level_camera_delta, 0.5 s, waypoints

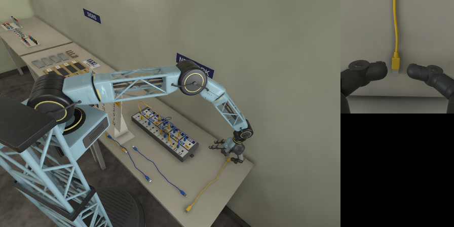R 434 1001 675, -1 100 1, -72 -1 70, 27, tips 0 -26 158, 30 125 157, 0 24 160, -30 125 156. Base. Camera 1050, 4 69 73, 100 -6 0

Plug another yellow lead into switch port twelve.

R507549505501499498499t500500500m500500500r500500500 B500500500
